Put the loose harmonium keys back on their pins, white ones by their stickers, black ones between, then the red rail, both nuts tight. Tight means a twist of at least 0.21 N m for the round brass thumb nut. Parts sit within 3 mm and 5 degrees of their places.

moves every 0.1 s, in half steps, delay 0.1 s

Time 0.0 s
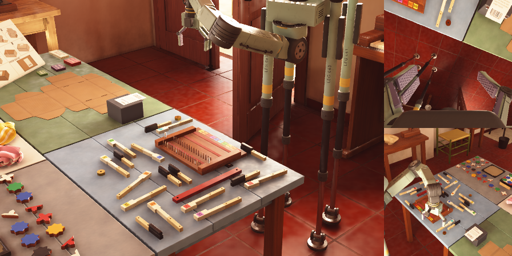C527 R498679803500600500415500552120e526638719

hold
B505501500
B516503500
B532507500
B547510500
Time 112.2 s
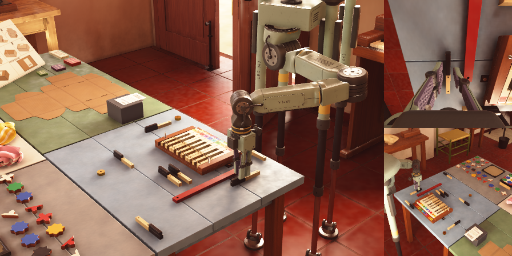C527 R535736647500600500440500580024e624667659

R500508500500500500476
R500502500
R500502500
R500502500
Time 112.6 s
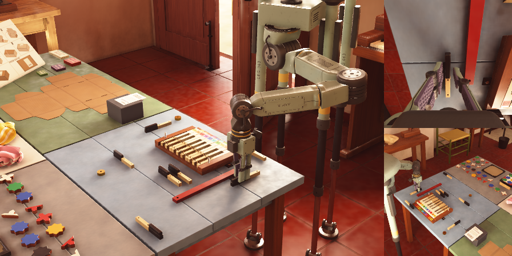C527 R534739647500600500440500580020e624668659

hold
hold
hold
hold
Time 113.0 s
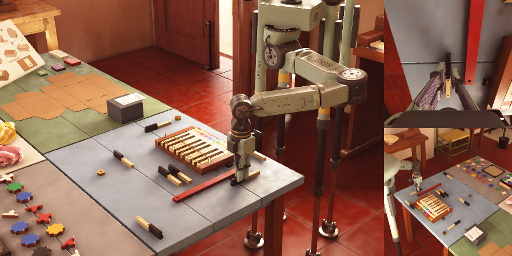C527 R534739647500600500440500580010e624668659

R500492500
R500480500
R498456502500494500500
R497442506500484500500
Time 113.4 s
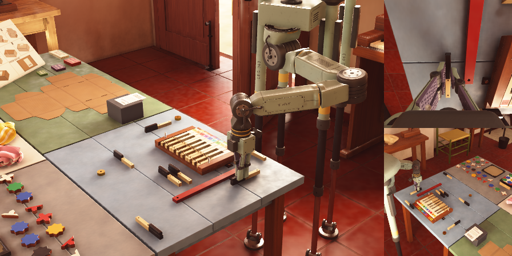C527 R534737647500600500440500580010e624667659

R490448517500462498500
R483466528500438498500
R476486537500416500500
R471496544500404502500e476502489
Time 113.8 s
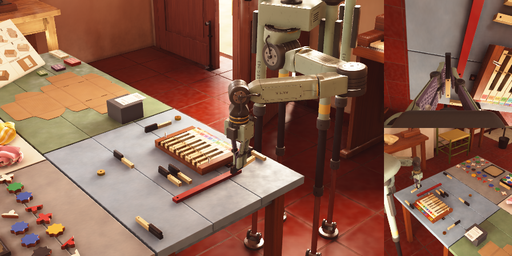C527 R533727650500600500421501561010e622661658

R469500546500396502500e472504487
R469500546502396500500e472498485
R471500546502394500500e468496486
R470500548500392500500e466500484
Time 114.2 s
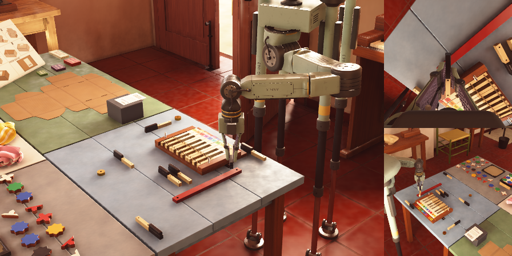C527 R527727659500600500400500496010e617661655

R472500548500392500500e464500486
R469498546500394502500
R470502548500392502500
R471500546500394500500
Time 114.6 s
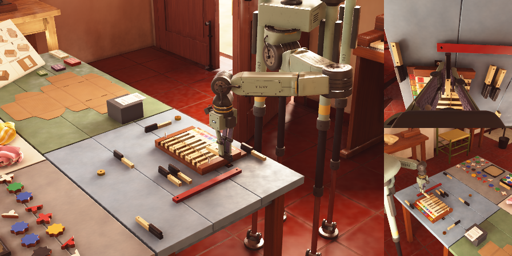C527 R520727669500600500431500428010e609660652

R472500548502392500500
R471500546502396500500e456500487
R471500546500396500500e454502489
R473500544500402500500e454498489
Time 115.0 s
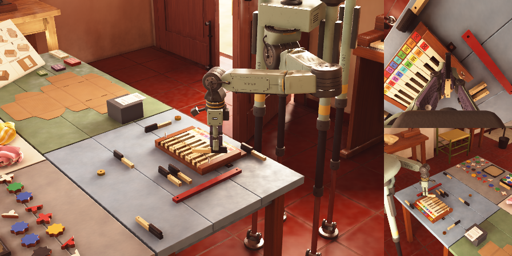C527 R514727678500600500499500400010e600659650

R478500537500416500500e461498493
R481498528500436502500
R490508517500462502500
R495508507500482500500
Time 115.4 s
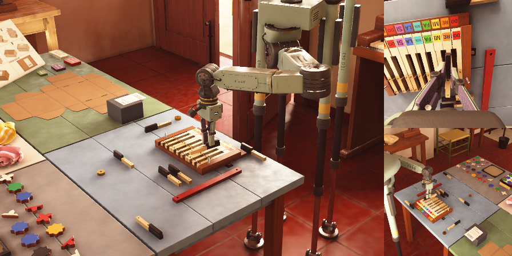C527 R510727686500600500552500414010e591658648

R500508502
R500506500
R500504500
hold
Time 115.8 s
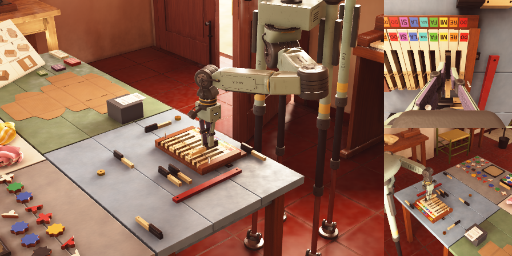C527 R509729687500600500562500422010e590659648

hold
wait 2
R500502500
R500504500500498500500
R500508500
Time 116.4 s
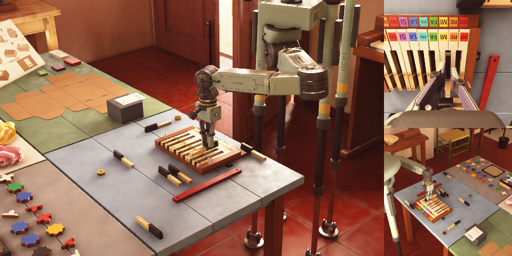C527 R509729687500600500562500421010e590659648

R500510500
R500510500
R500510500
R500510500
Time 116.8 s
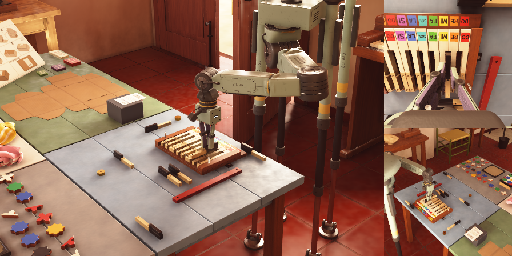C527 R509731687500600500563500422010e590660648

R500510500
R500510500
R500510500
R500510500
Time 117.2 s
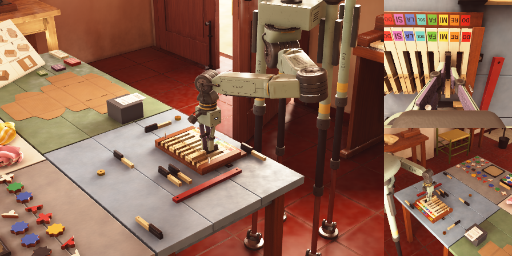C527 R509733687500600500562500422010e590661648

R500510500
R500510500
R500508500
R500504500500500500510
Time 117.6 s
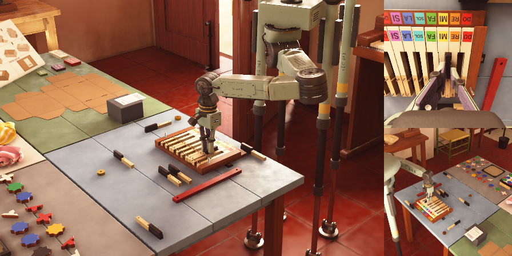C527 R509735687500600500563500422010e590662648

R500502500500500500504
hold
hold
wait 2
R500490500
